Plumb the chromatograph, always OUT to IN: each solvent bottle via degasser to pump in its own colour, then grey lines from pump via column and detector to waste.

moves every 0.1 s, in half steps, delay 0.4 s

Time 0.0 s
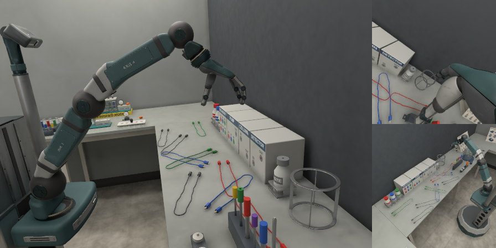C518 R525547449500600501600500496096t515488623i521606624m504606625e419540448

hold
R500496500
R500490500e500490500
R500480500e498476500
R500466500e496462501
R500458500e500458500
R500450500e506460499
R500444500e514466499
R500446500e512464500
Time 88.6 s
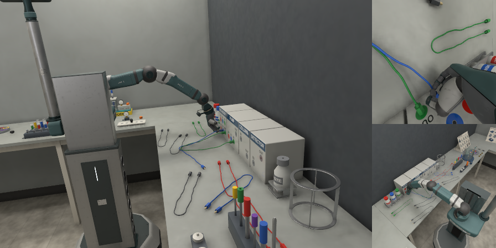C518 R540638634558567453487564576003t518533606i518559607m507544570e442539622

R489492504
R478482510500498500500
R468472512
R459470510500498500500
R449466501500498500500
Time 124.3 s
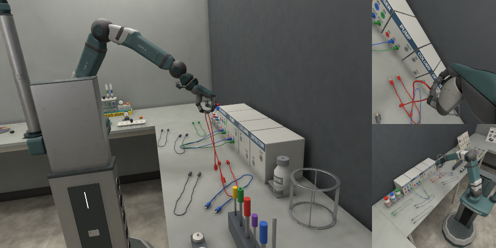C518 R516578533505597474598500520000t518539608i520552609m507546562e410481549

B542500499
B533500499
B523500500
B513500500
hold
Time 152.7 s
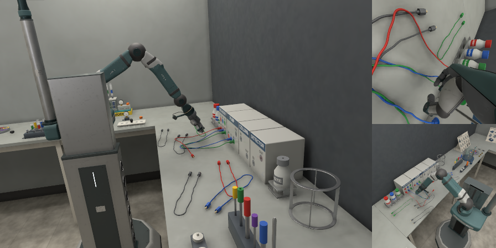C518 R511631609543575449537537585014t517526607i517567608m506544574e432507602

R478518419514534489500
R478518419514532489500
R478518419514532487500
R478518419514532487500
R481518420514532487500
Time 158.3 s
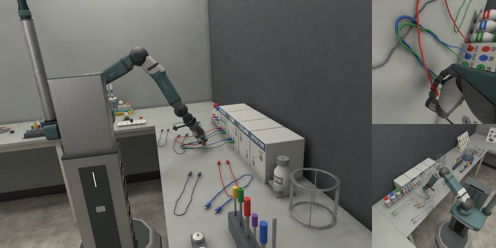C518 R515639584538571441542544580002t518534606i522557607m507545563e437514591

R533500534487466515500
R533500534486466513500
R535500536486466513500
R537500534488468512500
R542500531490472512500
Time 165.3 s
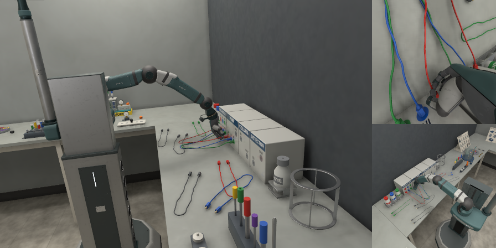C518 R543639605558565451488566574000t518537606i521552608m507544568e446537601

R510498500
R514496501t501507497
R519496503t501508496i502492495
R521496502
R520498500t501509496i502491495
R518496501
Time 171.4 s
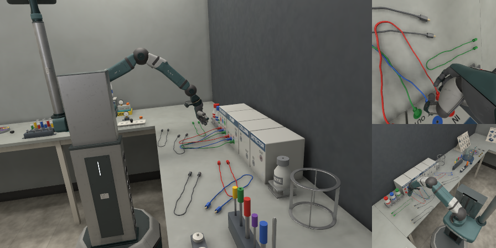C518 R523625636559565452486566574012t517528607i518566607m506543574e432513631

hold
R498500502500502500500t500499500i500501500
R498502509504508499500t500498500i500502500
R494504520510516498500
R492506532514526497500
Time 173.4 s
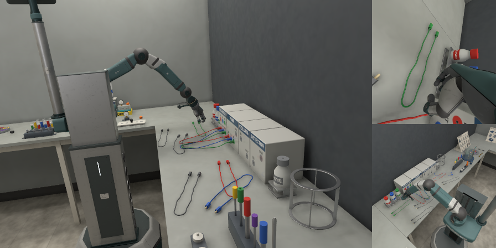C518 R514630662525587457550526582014t517526607i518568608m506543574e430514641

R489508537525530501500
R489508537527530501500
R486510535527530503500
R486510535527530503500
R486510535527528503500
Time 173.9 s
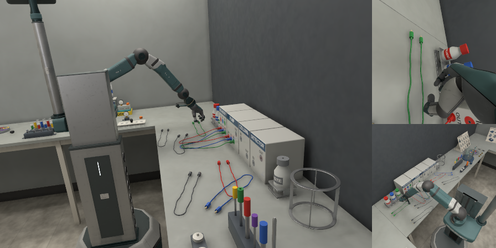C518 R511633672514595472572510569014t517526607i518568608m506543574e429514644

R486510535527528503500
R486512535527528505500
R488510535527528505500
R486510535527528505500
R486512535529528505500
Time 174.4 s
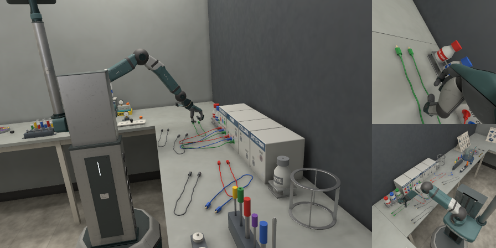C518 R507635681506600492587498549014t517526607i518568608m506543574e428515647

R486514535529526505500
R486512535528526507500
R484512536528526507500
R484512534530526507500
R486512533530526507500
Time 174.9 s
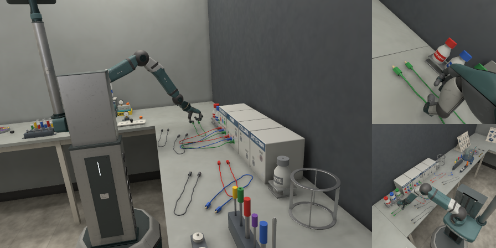C518 R504638691503599517597493523014t517526607i518568608m506543574e428518651

R488512533528524507500
R489510527522518506500
R491508518515512505500
R496504509509506502500
R499500504
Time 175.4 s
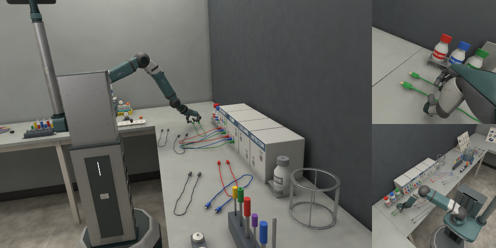C518 R500641701503591541600497499014t517526607i518568608m506543574e428522655

hold
hold
R497506525500496500500
R495510548500492500500
R495516558500492500500
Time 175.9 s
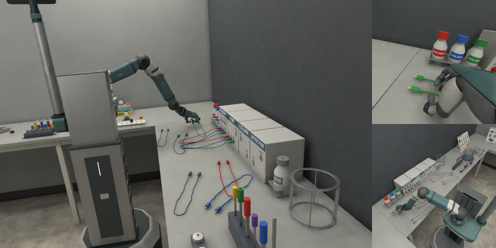C518 R499642705504587550600500491014t517526607i518568608m506543574e428523657

R495518550500492500500
R495524529
R496524513
R498516502
hold
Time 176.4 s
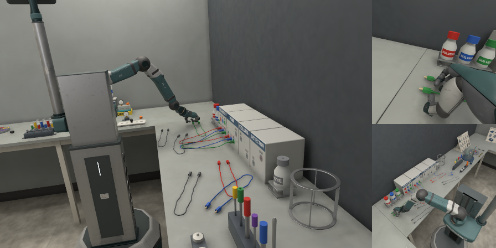C518 R498645715501587550600500497014t517526607i518568608m506543574e427528661

R500500500
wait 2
R500502500
R500504500t500505500i500495500
hold
Ri500498500
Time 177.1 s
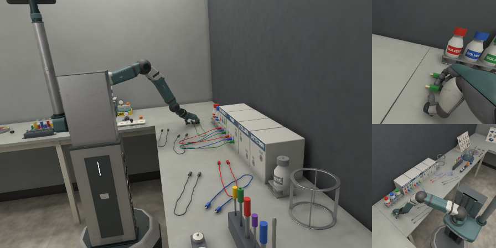C518 R497649717501587550600500498014t517526607i518568607m506543574e428531662

Rt500502500i500502500
hold
Rt500502500
Rt500503500
hold
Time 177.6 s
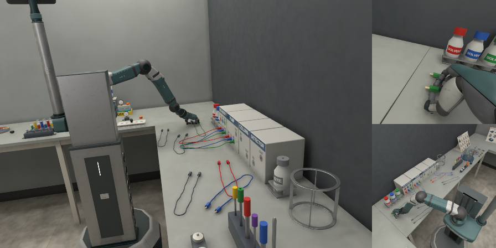C518 R497649716501587550600500497008t518531607i518565608m506543574e428531663

hold
hold
hold
Rt500501500
Rt500505497i501492497m500500499
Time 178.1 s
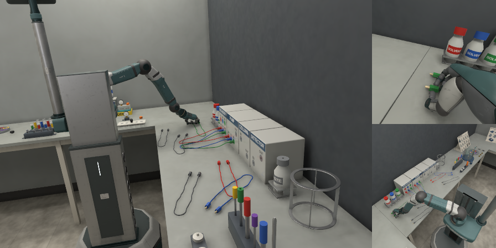C518 R497649716501587550600500498006t518534606i518566608m506543574e428531663

Rt501514491i503483491m500500497
Rt502521486i504478487m500500497
Rt502516490i503484491m500500497
Rt501513493i502488495m500500497
Rt501509495i500491497m500500497
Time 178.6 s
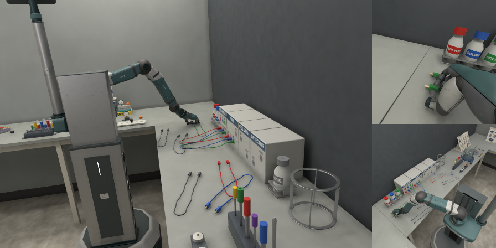C518 R497649716501587550600500498001t518537605i518562606m506543572e428531663

Rt501507496i499493498m500500497
Ri500493497m500500497
R500490500t501510495i501491497m500500497
R500470500
R502450498498498498500i501491497m500501498
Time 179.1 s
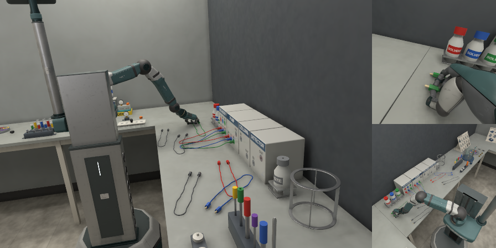C518 R497649716501587550600500497001t518537606i519561606m506543567e428531663

R506442491495494493500
R513446483489488486500
R518456474484484481500
R521464470481482477500
R522466467479480475500
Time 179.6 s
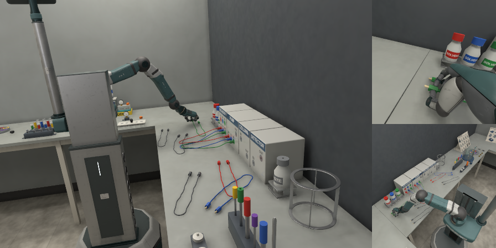C518 R498641716502587549600498499001t518536606i519560606m506544564e426524661

R524466467479480475500
R524468467477482476500
R524468467477482476500
R522468467477482476500
R522468467477482474500
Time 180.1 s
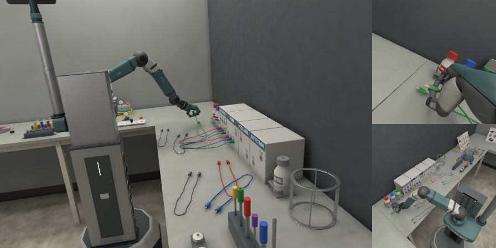C518 R504631708513593535596479517001t518536606i519560606m506544564e425517656

R522468467475484474500t500511494m500501499
R522470467475484476500
R525470469475486476500
R529470468473486477500
R533470469473486477500
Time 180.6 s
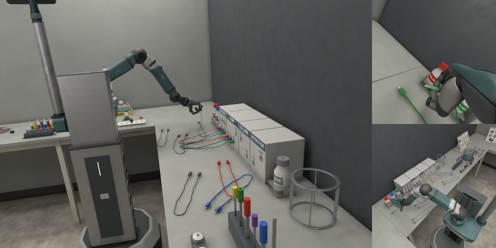C518 R510622698531593518585465538002t518536606i519560606m506545563e425512652

R537470471473488475500
R539470470473488475500
R543470469471490477500
R545470471471490477500
R547472471471490477500
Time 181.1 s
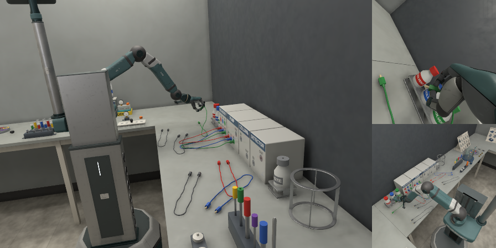C518 R519614690549587501571459557002t517536606i519560606m506545563e425510648

R547474471469492477500t501512493i502490496
R548472473469492477500t501511494i502491496
R548472473469492477500t501513492i501489495
R547474471469494477500t501512493i501490495
R547474471469494477500
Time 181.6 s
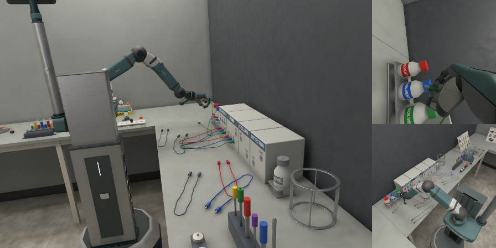C518 R531606682567573486556463574002t517536606i519560606m506545563e427511645

R548472473469494477500t501511494i502491496
R547472471469496477500t501512493i501490495
R546482473470496479500i501490495
R540498476474498482500t501511494i501491496
R527518483481498487500t502512493i502490495
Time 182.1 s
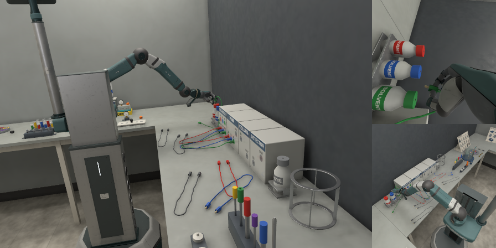C518 R545599674581552473545475586002t517536606i519560606m506545563e430514642

R515532491489500494500t502511494i502491496
R504532497t501511494
R500518500
hold
R500500500500500500500
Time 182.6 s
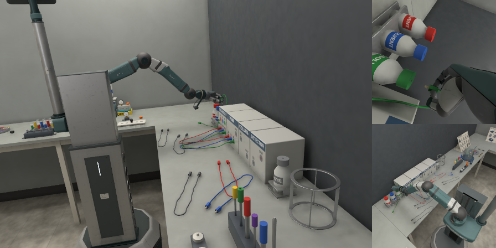C518 R554599669587535466540488591002t517536606i518560606m506545563e434522641

hold
R498504500504500499500
R498508500510502500500
R496512501514502499500
R498512500514502499500
R498514500510502500500
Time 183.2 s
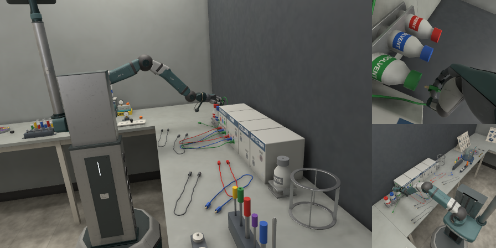C518 R554601669587535466540488591002t516536606i519560606m506545563e435524641

R500514500
R500514500
R500512500
R500508500
hold
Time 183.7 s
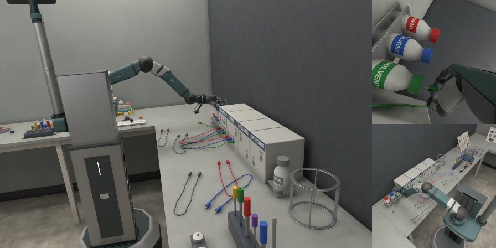C518 R553605669587538468542479588002t516536606i519560606m506545563e436526641

Rt502511493i501490495
Rt503514492i502488494
Rt503516490i502485492
R498504500t504519488i503483490
R498510500t505520486i501481488
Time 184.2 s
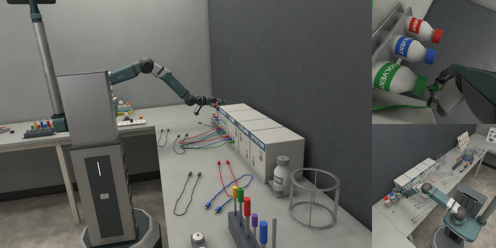C518 R553607669587538468542478588001t516537606i519560606m506545563e436528641

R498514500500500500500t505521486i500480487
R500514500
hold
hold
hold
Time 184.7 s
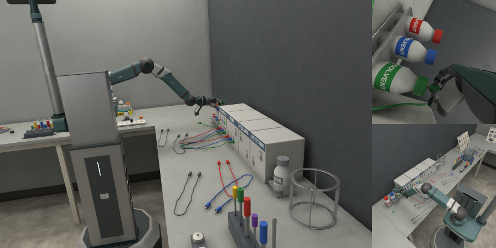C518 R553607669587538468542478588000t514538605i519560606m506545563e436528642

R500514500
R500518500
hold
R498516498
hold
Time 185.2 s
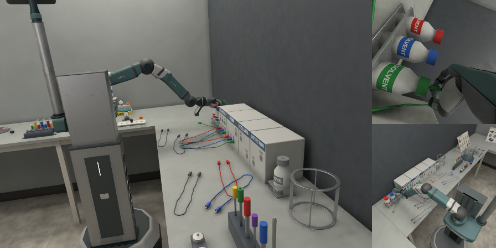C518 R553608669587538468542478588000t514539605i519560606m506545563e436529642

R498514498
hold
R498514500t509519487
hold
R500514498
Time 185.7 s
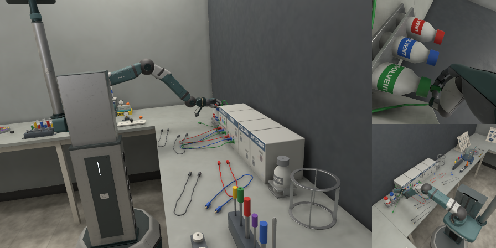C518 R553609669587538468542478588000t513539604i519560606m506545563e437530642

hold
hold
hold
R500508500t505511494i502489494
R500504500t499500500i500499500
R500502500t500498500i500502500
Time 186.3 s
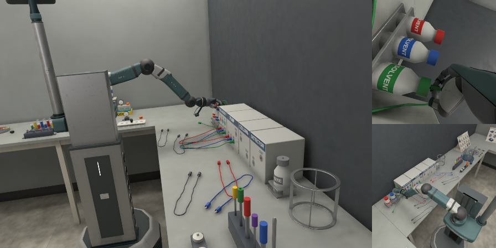C518 R553609669587538468542478588000t514539604i519560606m506545563e437530642

Rt500497501i499503500
R500490500496500503500
R500478502491498508500
R501472506485496515500t500500499
R501476506479494520500
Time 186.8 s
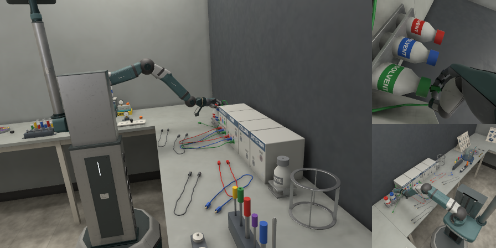C518 R553609669587538468542478588003t513536605i519563606m506545563e436529642

R501482506481494518500t500498499i500499500m500499502
R499486504487496515500t502497501i500499501m500499505
R498492502493498507500t503496501i500500501m500498507
Rt503497501m500499507
Rt502498501m500500506
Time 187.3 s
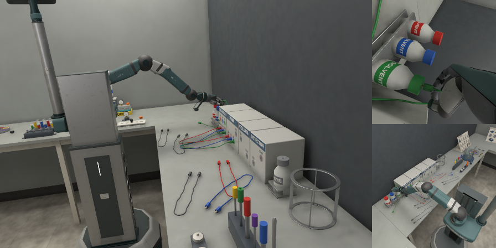C518 R553604670583544465541496591005t513535605i518563606m506545563e434523642

Rt502504501i500496501m500500505
Rm500500503
Ri500495500m500500501
Rt500502500i500495500
Ri501495500
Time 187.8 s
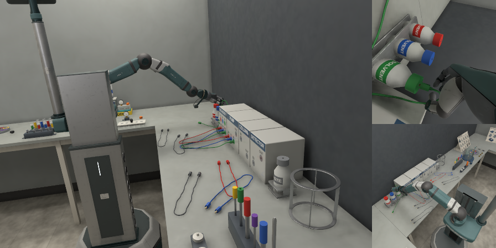C518 R553603670582546465540500592007t517532606i518563607m506543573e433522642

Rt500502500i501495500
Rt500497500i501495500
Rt500500499i500498499
Rt501506496i501494496m500500498
Rt501509496i501493495m500500497
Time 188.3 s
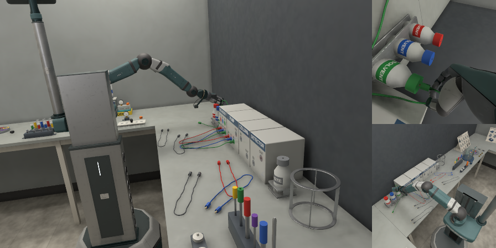C518 R553603670582546465540500592000t518536607i519555608m506543574e433522642

Rm500500497
R500500500i501494497m500500497
Rm500500497
Rm500500497
Ri501493497m500500497
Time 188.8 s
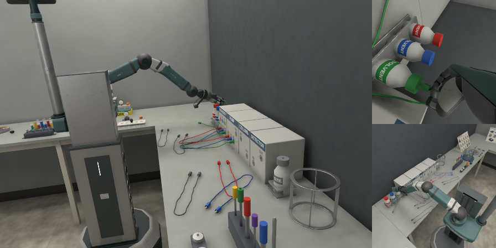C518 R553603670582546465540499592000t518537605i519552607m506543571e433522642

Rt500507497m500500497
R502502498m500500497
R501504496m500500497
R501512496t501508496
R502520498t501510495i502491495m500501498
R500526498t501511494i502490493
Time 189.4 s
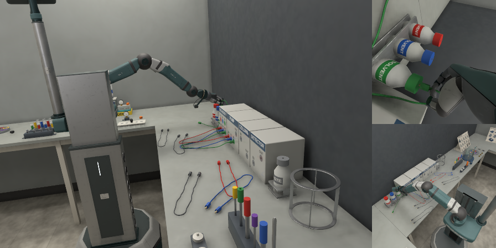C518 R553603671582546465540499592000t518537606i519552607m506544566e433522642

R500532498498500502500t503513493i503488492m500501499
R500538498t504514493i503487491
R500542498t504515492i503485490
R500536498
hold
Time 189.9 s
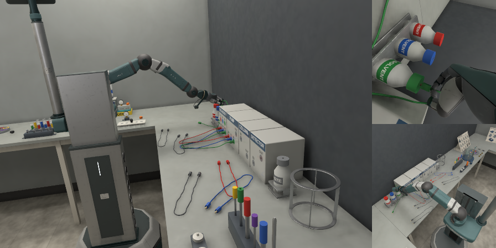C518 R553604670582545465540499592000t515538605i519552607m507544563e434523642

Rt505515492
hold
R500532498
R500514498
R500498500
R500494500
hold
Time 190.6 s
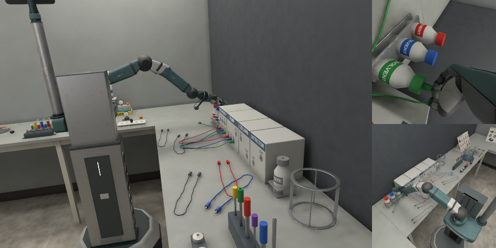C518 R554605670582545465540499591000t514539604i519552607m507545563e435524642

hold
Ri503485490
Ri503486490
Rt504509495i502492494m500500502
Rt502498501i499505499m500500505
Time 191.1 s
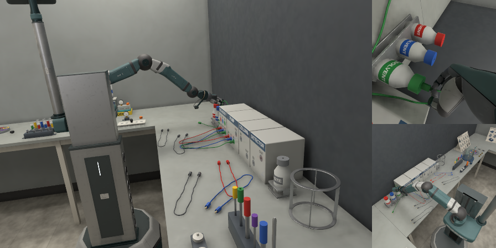C518 R554604670581546464540500592000t516539605i519551607m507545563e434523642

Rt502490503i498513501m500498508
Rt501489503i498514501m500499508
Rt501490502m500500506
Rt500497499i499504500m500500502
Rm500500502
R498498500i500499500
R489490504
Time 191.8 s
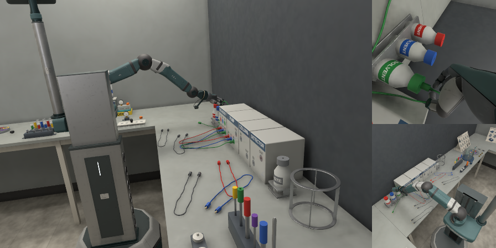C518 R554604670581546464540500592009t517529608i518564608m507543572e434523642

R475480509500498500500
R465472511
R458468506500498500500
R449466499500498500500
R442464493500498500500
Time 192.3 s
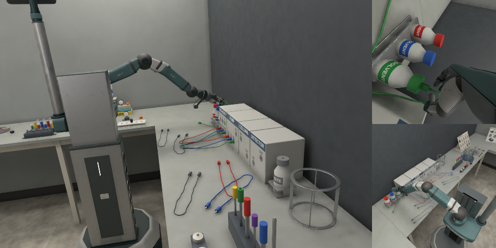C518 R551602671582546465539500592012t517528606i517566608m507543574e433520642

R449468491
R464476493
R483490495
hold
hold
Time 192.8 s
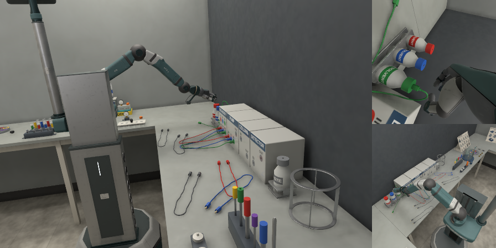C518 R538593671582546467538500593012t517528606i517565608m507543574e425506641

hold
R496510509505502505500t500498500i500502500
R491522518510504512500
R487536527518506519500
R484544534521508523500
R481548538523510526500
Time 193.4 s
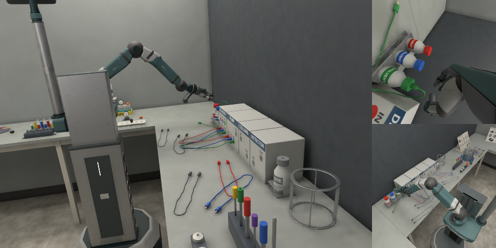C518 R536592670582546467538500593012t517528606i517566608m507543574e423504641

R481548540523510526500
R481550540521512527500
R483550542521512527500
R482552542521514527500
R481552540519514527500
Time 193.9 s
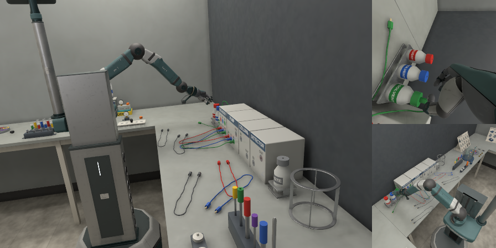C518 R532603678569566471545492589014t517526606i517567608m507543574e425508644

R481552540519516527500
R483552540519516527500
R483552540517516525500
R483552540517518525500
R482552542517520525500
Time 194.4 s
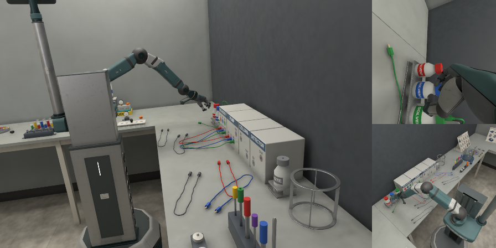C518 R527617689548585478558488581014t517526606i517567608m507543574e428516649

R482552542515520526500
R483552540513520526500
R483550538513520524500
R487540529510516519500
R492526520506510511500
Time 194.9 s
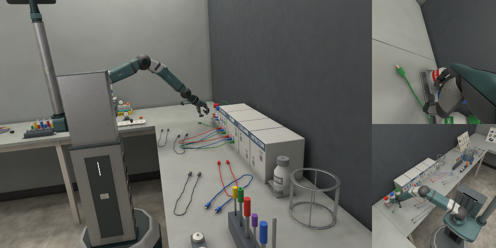C518 R521632699523596487573492568014t517526606i517567608m507543574e430527655

R494512511503504506500
hold
R498500500500500500500
hold
R498500502
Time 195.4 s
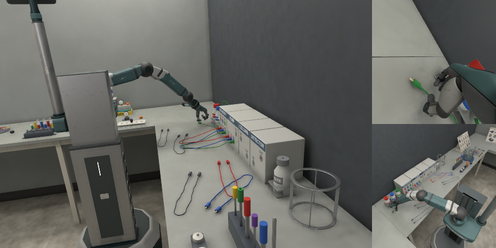C518 R517642707505600493582500557014t517526606i517567608m507543574e432535658

R489504516500496500500
R479512528500494500500
R475518531500494500500
R480522524500496500500
R488524514
R495522507
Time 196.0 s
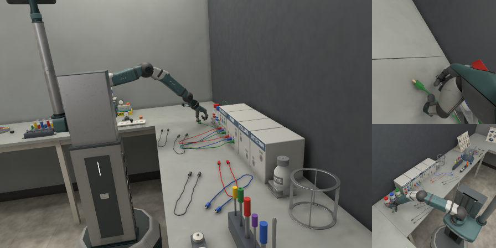C518 R515643709505600493581500558014t517526606i517567608m507543574e431536660

R498514502
R500506500500500500500
hold
Rt500505500i500495500
hold
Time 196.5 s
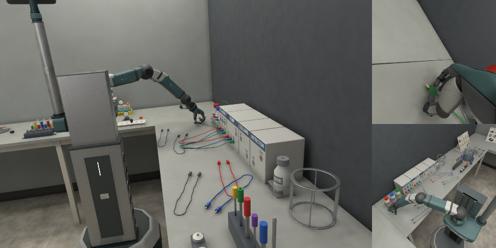C518 R512648713505600493580500560014t517526606i517567608m507543574e430540662

Ri500495500
Rt500502500i501495500
Ri501495500
Rt500502500i501495500
Rt500499499i500499499
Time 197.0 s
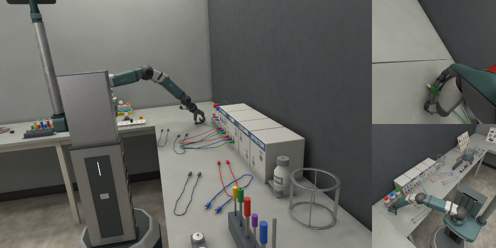C518 R512649713505600493580500560008t517531606i518563608m507543574e430540662

Rt500500499i500499499m500500498
Rm500500497
Rt500503499i500497499m500500497
Rm500500497
Rm500500497
